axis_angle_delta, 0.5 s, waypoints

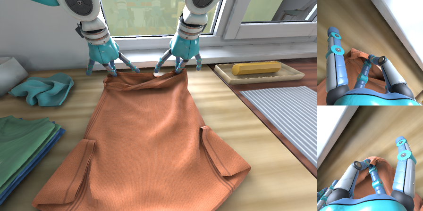R 517 -131 62, 33 0 -94, -94 1 -33, 0, tips 0 -7 125, 75 0 122, 0 2 126, -75 0 121. L 545 94 52, 33 0 -94, 94 -1 33, 0, tips 0 3 123, 85 0 118, 0 -3 127, -83 0 119. Base. Head -8 45. Camera 158 -11 254, 70 -10 -71, -14 -99 0

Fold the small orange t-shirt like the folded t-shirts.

right position: 3.3 -0.6 -1.4; rotation: 0.37 -0.90 0.22 0.1; thumb: 0.0 3.5 -3.1; index: 0.1 0.0 0.0; middle: 0.0 -4.8 -5.1; ring: 0.0 0.0 0.0
left position: 2.2 -0.2 -1.1; rotation: -0.65 -0.67 -0.35 0.1; thumb: 0.0 -3.1 -2.8; index: 0.1 0.0 0.0; middle: 0.0 5.0 -5.1; ring: -0.2 0.0 -0.2
base: 0.0 0.0 0.0
head: -0.1 -0.1
